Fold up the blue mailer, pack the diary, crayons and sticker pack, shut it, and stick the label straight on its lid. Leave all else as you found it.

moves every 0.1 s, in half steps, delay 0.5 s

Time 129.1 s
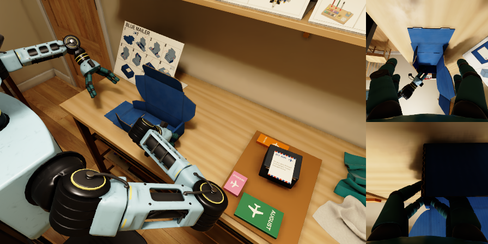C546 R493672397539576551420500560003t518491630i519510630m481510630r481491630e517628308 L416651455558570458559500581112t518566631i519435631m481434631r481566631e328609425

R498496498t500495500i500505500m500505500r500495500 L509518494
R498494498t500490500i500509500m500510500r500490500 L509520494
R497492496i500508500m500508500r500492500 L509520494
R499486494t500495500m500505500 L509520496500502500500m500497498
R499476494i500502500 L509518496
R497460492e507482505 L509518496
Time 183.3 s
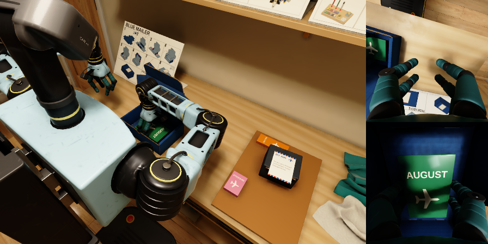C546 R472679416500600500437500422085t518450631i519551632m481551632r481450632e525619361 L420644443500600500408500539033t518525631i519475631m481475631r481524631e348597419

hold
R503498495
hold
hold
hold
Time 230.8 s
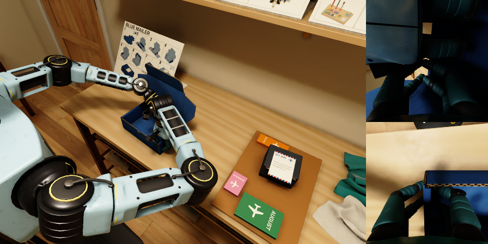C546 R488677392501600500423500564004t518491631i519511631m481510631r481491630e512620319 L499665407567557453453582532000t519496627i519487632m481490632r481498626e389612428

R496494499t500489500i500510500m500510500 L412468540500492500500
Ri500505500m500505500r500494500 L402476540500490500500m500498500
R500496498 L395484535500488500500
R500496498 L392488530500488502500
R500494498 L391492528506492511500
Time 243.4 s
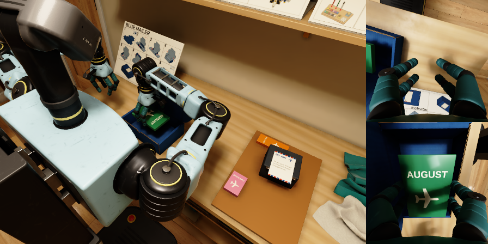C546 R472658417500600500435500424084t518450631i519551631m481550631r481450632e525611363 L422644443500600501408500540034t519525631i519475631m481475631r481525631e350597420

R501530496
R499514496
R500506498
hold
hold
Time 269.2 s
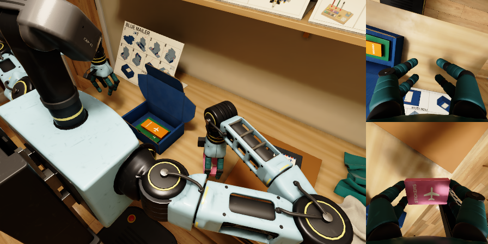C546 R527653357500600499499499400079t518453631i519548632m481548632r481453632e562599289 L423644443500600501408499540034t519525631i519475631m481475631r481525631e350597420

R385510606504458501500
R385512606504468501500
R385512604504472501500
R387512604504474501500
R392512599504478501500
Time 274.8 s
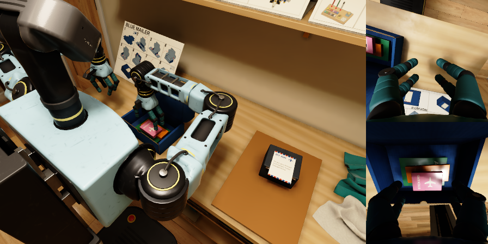C546 R471658411500600500576500435095t518444631i519555632m481555631r481445632e529602362 L423644443500600501408500540034t519525631i519475631m481475631r481525631e350597420

R621468403490536545500t500512499i500490499m500489499r500510499
R625468418490540547500t500512499i500489499m500488499r500511499
R624462455489546553500t500511500i500488500m500488500r500512500
R617458495490550559500t500504500i500488500m500488500r500512500
R611454531489552561500t500504500i500489500m500495500r500510500
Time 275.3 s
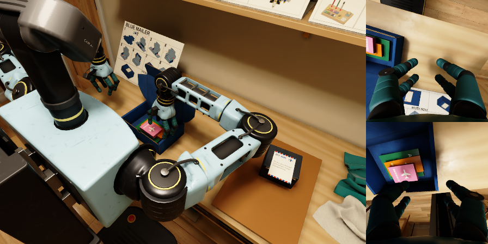C546 R487652392481598501563513423066t518461631i519543632m481542632r481457632e552605340 L423644443500600501408500540034t519525631i519475631m481475631r481525631e350597420

R607454552489554563500t500502500i500494500m500495500r500506500
R603454563491554563500i500498499m500497499r500502499
R601454565491554563500t500505499i500492498m500490498r500508498e497512505
R599454565493556562500t500502500i500496499m500497499r500504499e499510514
R596454572493554562500t500504499i500491498m500493498r500509498
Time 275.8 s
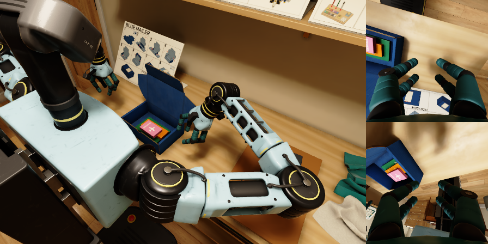C546 R511644379448585506530525408033t518478631i519527631m481525631r481473631e563607304 L423644443500600501408500540034t519525631i519475631m481475631r481525631e350598420

R576464594495546552500t500498501i500503501m500504501r500497501
R552474608495534538500
R526484587498520521500
R509492549
R501496518501506504500
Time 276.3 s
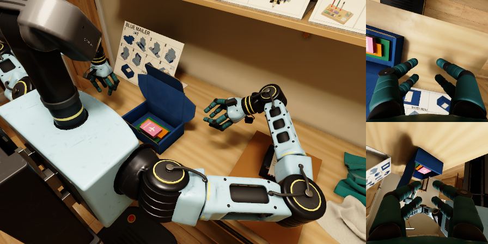C546 R531634392422557526483520404019t518482630i519517630m481516630r481483630e563609302 L423644443500600501408500540034t519525631i519475631m481475631r481525631e350597420

hold
hold
hold
hold
hold
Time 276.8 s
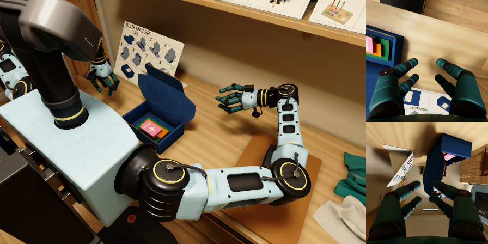C546 R542628410417537542458510410023t518481631i519520631m481520631r481480631e561612314 L423644443500600501408500540034t519525631i519475631m481475631r481525631e350597420

R498498498
hold
hold
R500494498e499494504 L500494498e502492502
R500480498e499480504 L500482498e502478502
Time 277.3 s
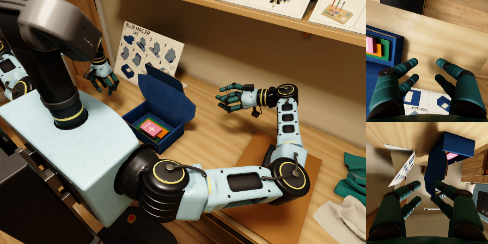C546 R542628410417536543457509410024t518480631i519520631m481520631r481480631e561612314 L423644443500600501408500540034t519525631i519475631m481475631r481525631e350597420

R500462498e499462504 L500464498e502460502
R500448498e499448504 L500448498e502448502
R500442498e501444504 L500440498e502442502
R500446498e499446504 L500444498e502444502
R498458498e498456502 L500458498e502454502
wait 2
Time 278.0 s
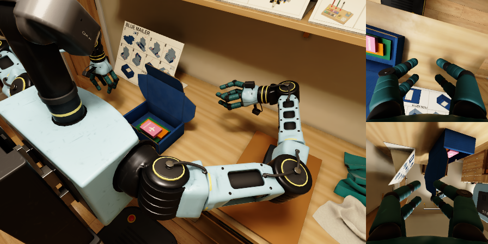C546 R542624411418536543457509410024t518480631i519520631m481520631r481480631e561609315 L423641443500600501408500540034t519525631i519475631m481475631r481525631e350594420

hold
hold
B499502500
B496510497
B490523494
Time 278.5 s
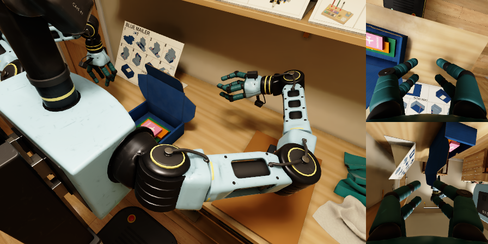C546 R542616411418536543457509410024t518480631i519520631m481520631r481480631e561599315 L423632443500600501408500540034t519525631i519475631m481475631r481525631e350584420

R492496499 B485536490
B481546488
L488500502 B479551487
B479550487
B482544488
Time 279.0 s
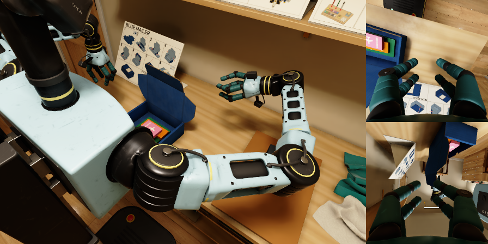C546 R541616410418536544456509411024t518480631i519520631m481520631r481480631e559599315 L422631443499600501409499541034t519525631i519475631m481475631r481525631e348584421

B486534491
B491521495
hold
hold
R505500495
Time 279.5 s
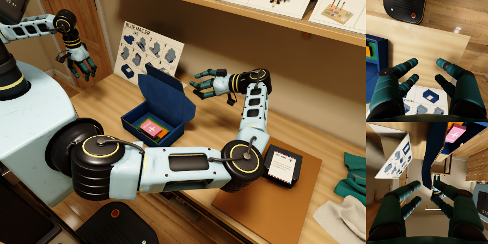C546 R516615413420537548452510413024t518480631i519520631m481520631r481480631e533599316 L398632452500600501411500545034t519525631i519475631m481475631r481525631e327584431

hold
hold
hold
hold
hold
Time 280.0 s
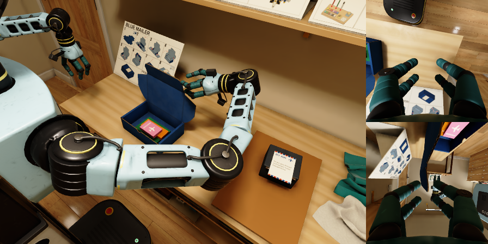C546 R511616414421536549451509413024t518480631i519520631m481520631r481480631e523599317 L393631454500600501411499546034t519525631i519475631m481475631r481525631e319584436

R501502496504500497500 L519500503504518477500t500498500i500502500m500503500r500498500
R496506499505498495500 L536502508506534454500t500496500i500505500m500505500r500496500
R479512508505498495500 L547502512509546437500r500496500
R461518519 L552502515512552433500t499500500i500502499m500502499r500499500
R456520524 L554504517511552429500t500495499i500508498m500509497r500492498
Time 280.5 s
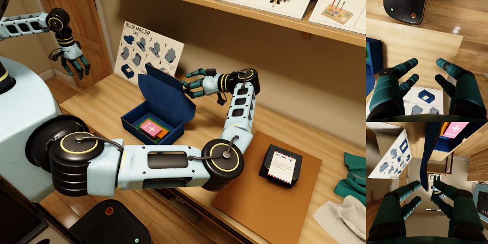C546 R510615414421536549451509413024t518480631i519520631m481520631r481480631e523599317 L393632454500600501411500546034t519525631i519475631m481475631r481525631e319584436

R460520524 L554504517512550433500t500498500i500501500m500501500r500499500
R474512515 L539502513509534450500t500496499i500506498m500507498r500494498
Lt500502501i500498501m500497501r500502501
R494500499 L506498501504506487500t500501501
hold
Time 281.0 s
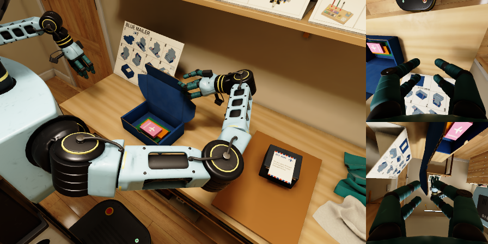C546 R506618416421537549452513413024t518480631i519520631m481520631r481480631e523600317 L402632456534594500431525568027t518522631i519479631m481480631r481521631e313591430

hold
hold
Li500499500
hold
L501500496
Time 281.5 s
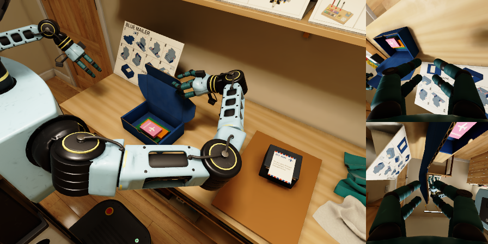C546 R502620419421537549452513413024t518480631i519520631m481520631r481480631e522601319 L409632459557582496453537581023t518520631i519481631m481482631r481519631e310596425

hold
hold
L499498496
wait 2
Rt500505500i500495500m500496500r500505500 L519502503502518479500e501490504
L538504509506536456500e504482509
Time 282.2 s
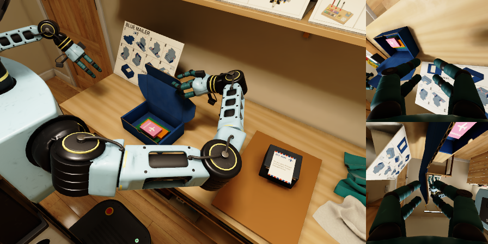C546 R502620419421537549452513413024t518480631i519520631m481520631r481480631e522602319 L409633458558582496454537581024t519520631i519480631m481481631r481520631e310596424

Rt500506500i500495500m500496500 L552506515509548439500e510472521
R500500498502500500500t500506500i500495500m500496500r500505500 L555506521510552431500e523466538
R497500494509500492500t500505500i500495500m500496500r500505500 L557506522511552429500e543462557
R494500491520500484500t500506500i500495500m500496500r500505500 L557506524511550429500e567462575
R489502486533500472500t500506500i500495500m500496500r500505500e505504481 L560506526511548427500e589470587
R486506480546500463500t500506500i500495500m500496500r500505500e502506443 L562506525513548426500e614486593
R484510477557500453500t500501499i500499500m500496500r500502500 L567506522511548425500
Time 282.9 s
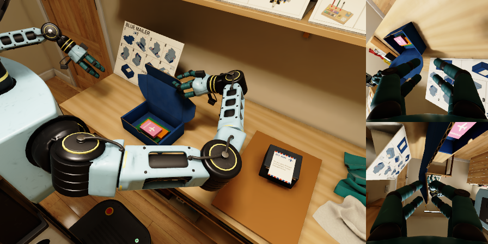C546 R502620419421537549452513413016t518485631i519516631m481517631r481484631e522602319 L413633459567573488470541586024t519520631i519480631m481480631r481520631e311594426

R483516475564502448500i500499499m500496500r500500499 L575506523511548427500
R484520477565500443500i500499499m500496500r500500499 L599504521509540437500
R486524478567500443500m500496500 L618502513508530452500
R487526482569500441500t500502500i500493498m500498499r500507498 L596500505505518471500
R487530484569500441500t500506498i500486495m500493496r500515495
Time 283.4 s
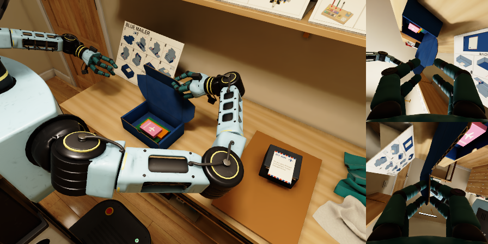C546 R501620418425539554454529416002t518493632i519511631m481512631r481490631e522602313 L425634463585536461525537589024t519520631i519480631m481480631r481520631e325586441

R489532486570500440500t500509496i500480491m500488493r500522491 L520498496501502494500
R492534489569500441500t500508496m500488494r500523490
R497536494567500443500t500508496m500492496r500521491
R502536500561500446500i500484492r500520491
R504534501553500454500r500519492
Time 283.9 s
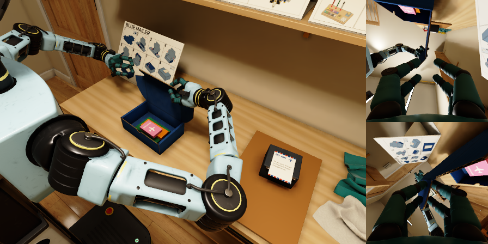C546 R498624414442535573478580444004t518494631i519513632m481506631r481484633e521605297 L445634467577502436564511576024t519520631i519480631m481480631r481520631e357595453

R504528501542502464500i500488494r500518492
R504522501528502477500
Ri500491496m500491495
hold
hold
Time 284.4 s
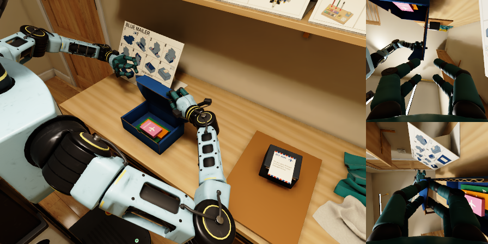C546 R496629412452517586516598490000t519494630i519508630m481502628r481487632e515614289 L448634466576500435565509576024t519520631i519480631m481480631r481520631e361596454

hold
hold
Rt498511495i501492497
hold
L500498502
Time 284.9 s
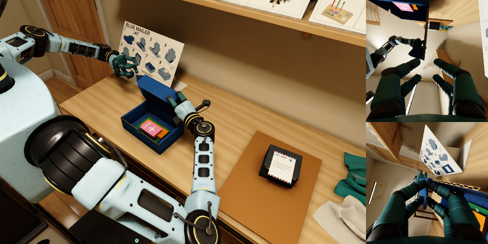C546 R497632413455507589533594509000t520493631i519506630m481502629r481487632e510623288 L448634466576500435565509576024t519520631i519480631m481480631r481520631e361597454

hold
Rt498512494i501493497m501490494r501518492
L502500500
hold
Ri501494497m501490494r501518492
hold
R502504498489500508500t499506498i501497499m501495498r501509497
R500496498471500521500t500500501i500500501m500500501r500499500
R500486498452500537500t500498500i500502500m500502500r500498500
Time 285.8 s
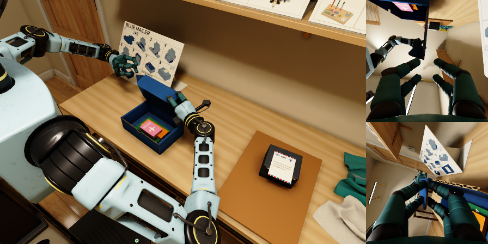C546 R497632413455507589533594510000t519493631i519506630m481502628r481487632e510623288 L448634467576500435565509576024t519520631i519480631m481480631r481520631e361597454

R500476498438500550500t500497500i500505500m500504500r500496500
R502470500431500557500t500490499i500512500m500513501r500492499
R505466503428500560500t499489499i500512500m500514501r500492498
R510466500431500557500i500509501m500512502r500494498
R517466493438500550500t499497500m500507501r500499499
R531464478450500540500m500504501r500503500
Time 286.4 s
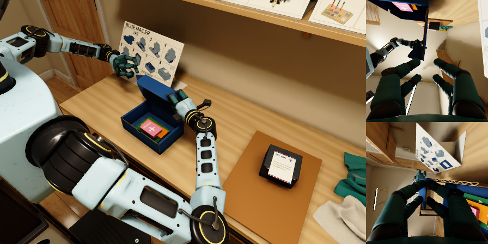C546 R497630412453515587520598494002t519490632i519507630m481503629r481484633e513618289 L448634467576500435565509576024t519520631i519480631m481480631r481520631e361597454

R543460460465500529500t500501500r500504500
R555470454471500530500t500501500
R560490459471502542500m500501500
R561510469470502556500
R561522477469502565500
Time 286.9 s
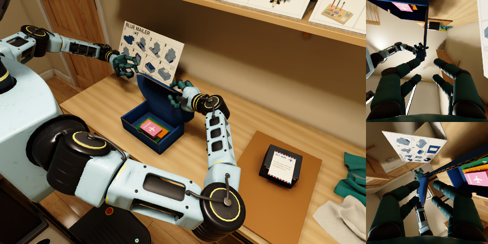C546 R499624412443533575481584449025t518479631i519519631m481518631r481476631e520606294 L448634467576500435565509576024t519520631i519480631m481480631r481520631e361596454

R559526479468504569500e502520536
R559528479468504569500
R559528479468504569500
R559528479468504569500
R548536485469504565500
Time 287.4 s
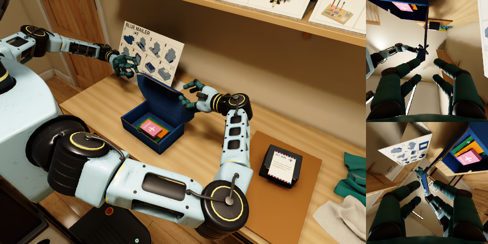C546 R510621404433531568459560432024t518480631i519520631m481520631r481479631e521602294 L448634467576500435565509576024t519520631i519480631m481480631r481520631e361596454

R532552496472502558500
R515554503477502543500
R503538504486502525500
hold
hold
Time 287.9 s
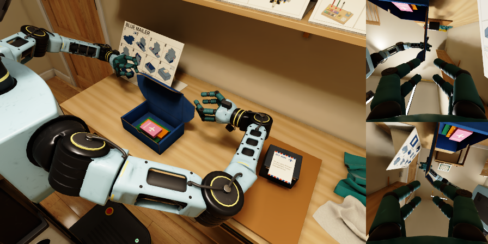C546 R523627400424510565437516424024t518480631i519520631m481520631r481480631e521607302 L448634467576500435565509576024t519520631i519480631m481480631r481520631e360597454

R498502498500500500500
hold
hold
hold
R484496499506500497500 L497498486504500497500
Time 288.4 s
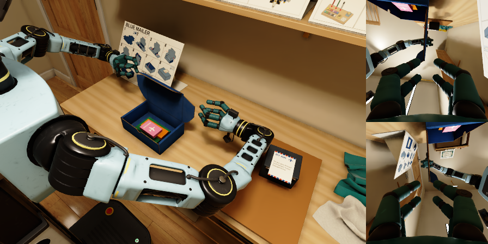C546 R526634400424500565435491424024t518480631i519520631m481520631r481480631e519612309 L448634467576500435565509576024t519520631i519480631m481480631r481520631e360597454

R470494501509500492500 L501496473509500492500
R457496512 L514496465
R453496523 L527496460
R456498528 L534498463
R464500527 L533500470
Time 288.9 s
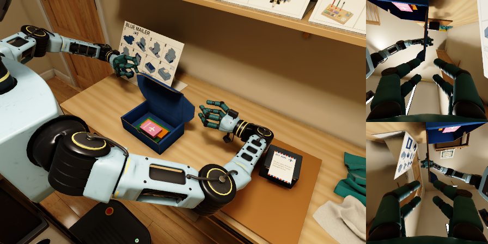C546 R526634400424500565435491424024t518480631i519520631m481520631r481480631e519613309 L448634467576500435565509576024t519520631i519480631m481480631r481520631e360597454

R477500518 L523500480e514494501
R485498509 Le510494500
hold
hold
hold
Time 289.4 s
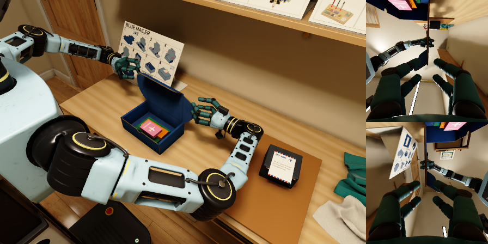C546 R518634404424500565435496424024t518480631i519520631m481520631r481480631e519613307 L453634460576500435565504576024t519520631i519480631m481480631r481520631e359596454

hold
hold
hold
L495498497
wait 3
Rt500504500i500495500m500495500r500504500 Lt500495500i500505500m500504500r500495500
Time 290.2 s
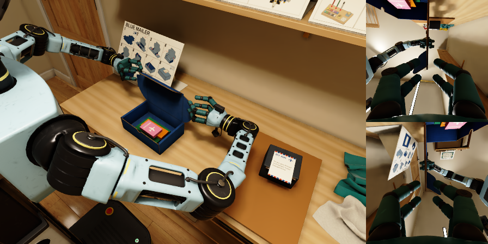C546 R516634406424500565435496424024t518480631i519520631m481520631r481480631e518614308 L455634458576500435565504576024t519520631i519480631m481480631r481520631e360595454

hold
Rt500504500i500495500m500495500r500504500 Lt500495500m500504500
Rt500504500i500495500m500495500r500504500 Lt500495500i500505500m500504500r500495500
Rt500504500i500495500m500495500r500504500 Lt500495500i500505500m500504500r500495500
Rt500504500i500495500m500495500r500504500 Lt500495500m500504500
Rt500504500i500495500m500495500r500504500 Lt500495500i500505500m500504500r500495500
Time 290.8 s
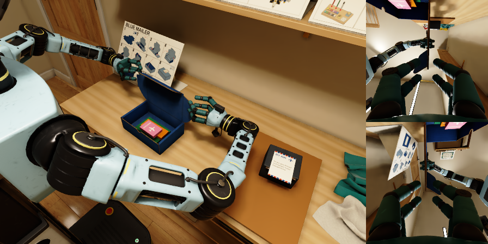C546 R516634406424500565435496424020t518482631i519518631m481518631r481481631e518614308 L454634458576500435565504576020t519518631i519482631m481482631r481518631e360595454

Rt500504500i500495500m500495500r500504500 Lt500495500i500505500m500504500r500495500
Rt500504500i500495500m500495500r500504500 Lt500494500i500505500m500504500r500495500
Rt500504500i500496500m500496500r500504500 Lt500499499i500505500m500504500r500495500
Rt500499500i500500499r500504500 Lt500500499i500500499m500504500
Rt500499500i500500499r500504500 Lt500498499i500502499r500499500
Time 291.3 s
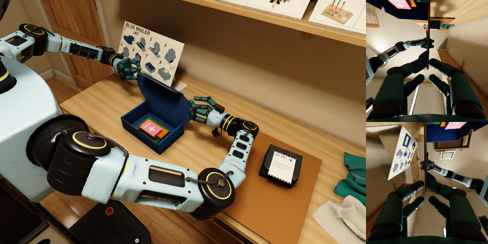C546 R516634406424500565435496424007t518488631i519511631m481511631r481487631e518614308 L454634458576500435565504576006t519510631i519489631m481488631r481511631e360595454

R498498498t500502499i500497498m500498499r500501499 Lt500492498i500507497m500506497r500494497
Rt500507498i500490497m500492497r500507497 Lt500489496i500514494m500511494r500488494
Rt500510496i500484494m500486493r500512494 Lt500487494i500518491m500515492r500484491
Rt500511495i500482491m500484491r500515492 Lr500485492
hold
hold
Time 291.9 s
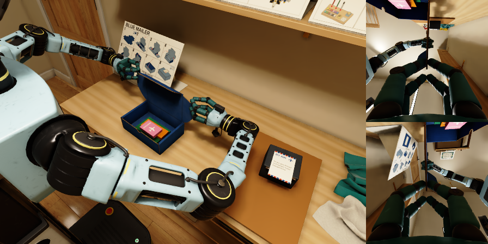C546 R516634406424500565435496424002t518490631i519508631m481506631r481492631e518614308 L454634458576500435565504576001t519508631i519491631m481492631r481506631e360595454

R497498496500502500500 L497498496500498500500
R492498491500510500500 L494498491500488500500
R487498486500522498500 L489498484502478500500
R478498478500536498500 L483498473502464502500
R469496475500548498500 L481496463502452502500
R461496475500556498500 L482496457500444502500
R453494478500560500500 L487494452500438500500
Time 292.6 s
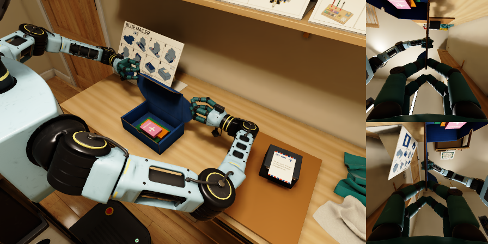C546 R516634406424500565435496424000t518492631i519506631m481504630r481493630e518614307 L455634458577500436564504576000t518506631i519492631m481494630r481505630e360595454

R448496485500564500500 L495494448500436500500
R444498494500564500500i500486493 L501496447500436502500
R443502500498560500500 L505498448500440502500
R446504504496556501500 L507502450501446504500
R452504505496554499500 L513502451501448504500
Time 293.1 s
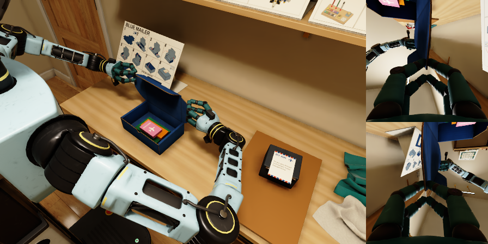C546 R512634403444501583417497444000t518491631i519505630m481504630r481493630e517610289 L452634454591501458542503591000t518506631i519493631m481494630r481505630e342594450

R460502505498556498500e325674489 L518504456501446504500
R469500506498554498500i500483491e296668517 L520506464499446504500
R475500509498550500500e290640540 L519508470499450506500
R483500509498538500500e335590544 L514508479499462506500
R491500506500524500500e400548532
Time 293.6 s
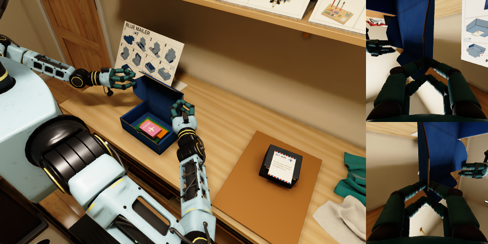C546 R501633403488502599401497488000t518492631i519506631m481504630r481493630e507614274 L452632445600501505495502600000t519506631i519492631m481494630r481505630e329598442

L505502493500490502500
hold
Lt500490496
hold
L502500500
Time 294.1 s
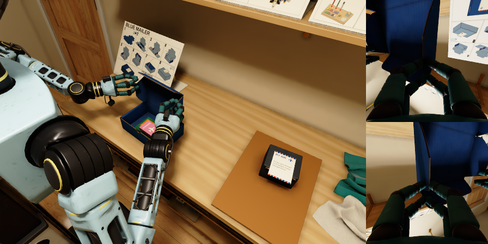C546 R496633404520504598402499520000t518492630i519507632m481504630r481493630e471644276 L455633439593503536464502593000t519505631i519491632m481494630r481505630e336607444

hold
R500500500502496502500t500507497i500487493m500489494r500510495 L500500502500502498500t500493497i500514494m500510495r500490495
R507500495502486502500t500502500i500496499m500497499r500503499 L495498507500514498500t500498500i500504499m500503499r500497499
R517500491502470502500t500499500i500501500m500501500r500499500 L489498516500528498500t500501500i500499500m500499500r500501500
R526500487502454502500t500497500i500503500m500503500r500497500 L484496525499544496500t500504500i500497500m500497500r500503500
R534500486502444502500t500495500i500506499m500506500r500495500 L479498532499556496500t500506500i500495499m500495500r500506500
R544498484502442502500t500481499i500521498m500520500r500483500 L476502537500558500500t500519499i500484498m500483500r500517500
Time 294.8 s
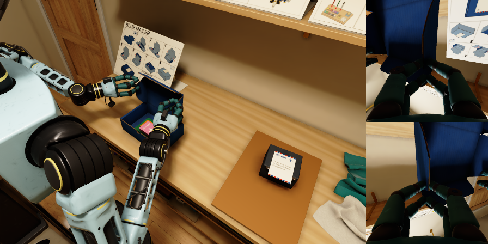C546 R496633405525504597403499525000t518492630i519507632m481504630r481493630e466646278 L456633439592504540460501592000t519506631i519491632m481494630r481505630e338609444

R553498480500448500500t500471499i500526499m500528500r500476500 L473508541501556504500t500530498i500476499m500474500r500527500e484454501
R557498465498456500500t500470497m500523500 L465510541499546504500t500527498i500481499
R552500450498464500500t500489500i500511500 L453508535499538504500t500511500m500487500
R540500442498474500500t500502501r500494500 L443504523498528502500t500500501
R533500445500478500500t500507502 L445502520500522502500t500496501
